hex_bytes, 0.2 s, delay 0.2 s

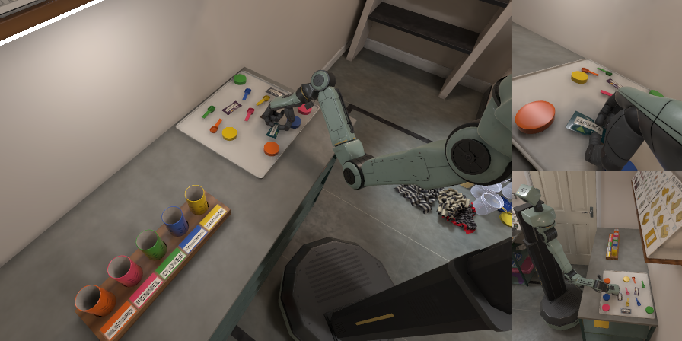R 113 819 761, -12 96 -27, -91 -1 40, 8, tips 22 35 129, 24 72 131, 8 52 90, -13 49 80. Base. Camera 822, 3 83 56, 100 -4 0

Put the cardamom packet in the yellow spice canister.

800800800800800800FC58018288097F683E7FD800800800800800800800800800
